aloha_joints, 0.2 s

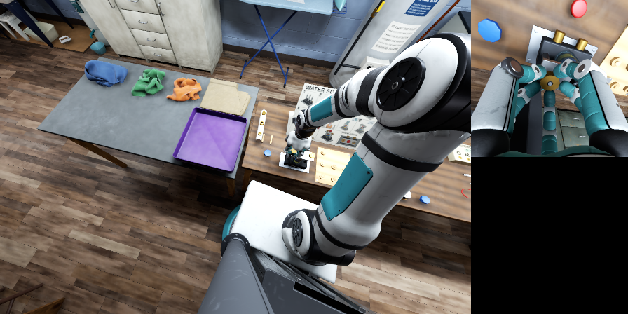R joints -15 21 132 -13 28 144, 436 72 939, 2 -10 -99, -47 -88 8, 28, tips 0 -21 145, 21 -6 146, 13 18 146, -13 18 146, -20 -6 146. Torso joints 752. Base. Camera -4 210 1674, 37 15 -92, 38 -93 0
[-0.254, 0.375, 2.300, -0.225, 0.482, 2.510, 0.18, 0.000, -0.021, 0.145, 0.021, -0.006, 0.146, 0.013, 0.018, 0.146, -0.013, 0.018, 0.146, -0.020, -0.006, 0.146, 0.752, 0.000, 0.000, 0.000]

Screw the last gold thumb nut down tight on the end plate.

[-0.250, 0.374, 2.300, -0.217, 0.484, 2.062, 0.20, 0.000, -0.023, 0.145, 0.022, -0.007, 0.146, 0.015, 0.020, 0.146, -0.013, 0.019, 0.146, -0.022, -0.007, 0.146, 0.752, 0.000, 0.000, 0.000]
